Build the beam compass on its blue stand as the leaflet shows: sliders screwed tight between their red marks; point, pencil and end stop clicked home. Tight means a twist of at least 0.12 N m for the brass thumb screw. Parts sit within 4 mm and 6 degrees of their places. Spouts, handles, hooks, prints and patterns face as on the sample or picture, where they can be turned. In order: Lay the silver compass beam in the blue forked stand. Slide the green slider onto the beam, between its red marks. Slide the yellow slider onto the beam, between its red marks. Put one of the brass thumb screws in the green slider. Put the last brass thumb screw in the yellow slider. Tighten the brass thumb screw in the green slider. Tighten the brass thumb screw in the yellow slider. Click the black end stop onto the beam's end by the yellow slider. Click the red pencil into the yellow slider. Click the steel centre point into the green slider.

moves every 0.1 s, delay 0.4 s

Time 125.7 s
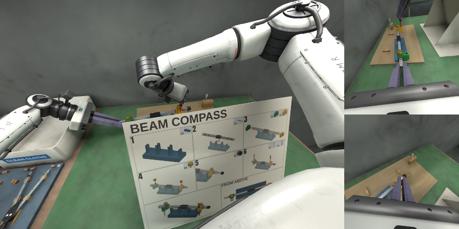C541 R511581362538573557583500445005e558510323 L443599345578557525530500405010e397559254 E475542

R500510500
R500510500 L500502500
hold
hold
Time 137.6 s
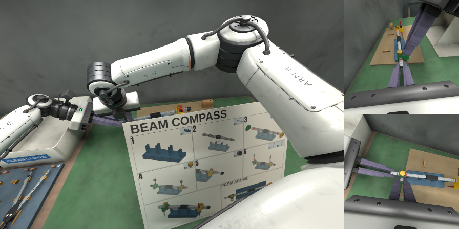C541 R453592342488590541596500528011e534515320 L443599345578557525530500405010e398559254 E475542

hold
R500501500
hold
hold
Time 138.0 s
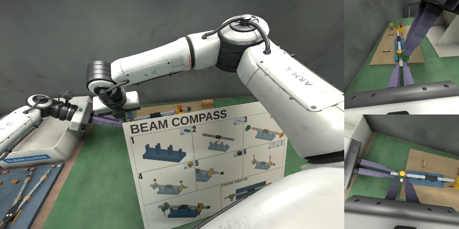C541 R453591342488590541596500528022e534515321 L443599345578557525531500405010e397559253 E475542

R501495498 L498495499
R502486495 L494486498
R504474493e506483495 L488476495
R508465492 L483469492
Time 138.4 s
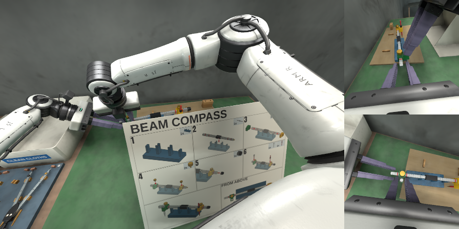C541 R453591342488590541596500528022e534515321 L443600345578557525530500405030e398559254 E475542

R516461494500500500520 L478465487500500500520
R525461498 L475464483
R528464501 L475467482
R525469501 L477471483
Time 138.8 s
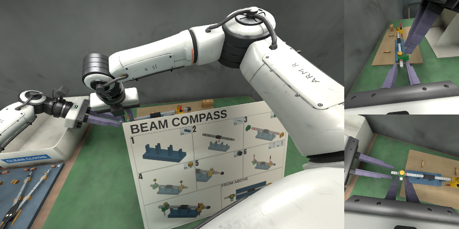C541 R454585340488590541596500529022e536511319 L441594344578557525530500405030e395557253 E475542

R518477501 L483479487
R509488501 L491489493
R504496500 L496497498
L499499500
